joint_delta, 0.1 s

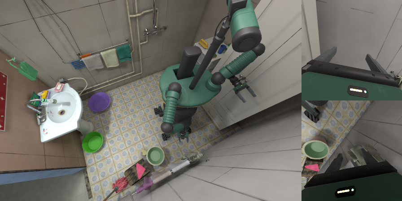R joints 32 100 30 111 7 -49 -21, 417 -114 677, 45 13 -88, 37 87 32, 70. L joints 101 43 -2 145 88 86 -10, 262 473 1103, 98 19 -10, 18 -98 -4, 110. Torso joints 736. Base. Camera 521 -530 2070, -43 13 -89, 27 96 1

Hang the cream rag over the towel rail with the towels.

done
